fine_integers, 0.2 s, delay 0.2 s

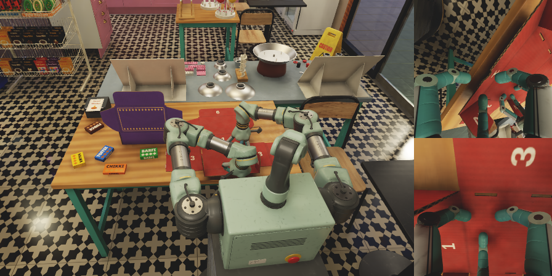R 585 -56 3, 0 0 -100, -87 49 0, 46, tips 0 -31 133, 27 16 133, -26 16 133. L 389 2 42, 41 0 -91, 45 87 20, 46, tips 0 31 133, 27 -16 133, -27 -15 133. Base. Camera -390 232 985, 73 -9 -67, -11 -99 1
58548,-5551,264,-15793,27139,44,4597,0,-3101,13284,2715,1557,13253,-2634,1569,13262,38902,195,4187,6942,26421,1519,4620,0,3110,13301,2697,-1608,13289,-2665,-1544,13251,0,0,0

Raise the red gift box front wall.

58540,-5636,-779,-15799,27200,32,4633,0,-3107,13430,2647,1483,13391,-2933,1469,13462,41519,670,3205,7304,26483,1423,4606,0,3103,13302,2680,-1601,13289,-2743,-1527,13320,-1,12,-1
